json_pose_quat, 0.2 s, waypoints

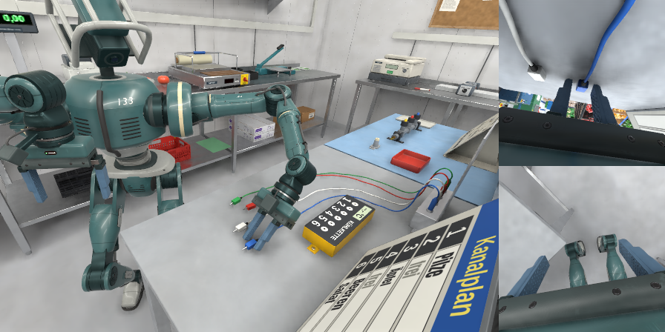R 416 8 144, 0 0 -100, 0 -100 0, 110. L 474 387 16, 36 -61 -71, 87 50 1, 30. Base. Camera 889 270 465, -85 19 -49, 19 98 6
{"right": {"position": [0.416, 0.008, 0.144], "rotation": [0.000, -1.000, 0.000, 0.000], "gripper": 0.110}, "left": {"position": [0.474, 0.387, 0.016], "rotation": [0.334, 0.462, 0.799, -0.188], "gripper": 0.030}, "base": [0.000, 0.000, 0.000]}

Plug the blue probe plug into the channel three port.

{"left": {"position": [0.474, 0.387, 0.014], "gripper": 0.000}}
